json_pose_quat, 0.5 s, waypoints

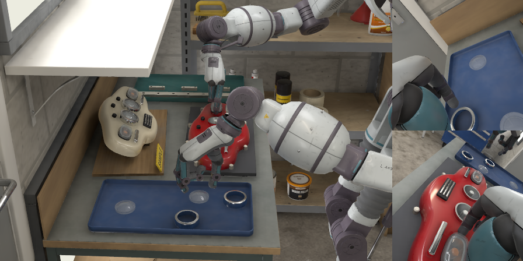R 495 -172 70, 0 0 -100, 0 100 0, 37, tips 22 20 153, 21 100 154, 9 55 82. L 526 365 101, -1 1 -100, -94 -34 1, 33, tips 21 -21 153, 22 -94 155, 8 -54 93. Base. Camera 451 1592 925, 6 -88 -48, -100 -6 -1
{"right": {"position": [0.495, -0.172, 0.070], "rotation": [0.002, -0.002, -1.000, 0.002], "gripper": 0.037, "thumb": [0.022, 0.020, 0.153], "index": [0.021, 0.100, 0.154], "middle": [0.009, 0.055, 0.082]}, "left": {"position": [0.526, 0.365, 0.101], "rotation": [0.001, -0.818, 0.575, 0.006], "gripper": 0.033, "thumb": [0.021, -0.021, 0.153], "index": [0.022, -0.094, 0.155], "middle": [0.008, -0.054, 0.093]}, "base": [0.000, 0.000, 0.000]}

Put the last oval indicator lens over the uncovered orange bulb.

{"right": {"position": [0.495, -0.172, 0.068], "gripper": 0.039, "thumb": [0.022, 0.019, 0.153], "index": [0.021, 0.101, 0.154]}, "left": {"index": [0.022, -0.094, 0.154], "middle": [0.008, -0.055, 0.093]}}
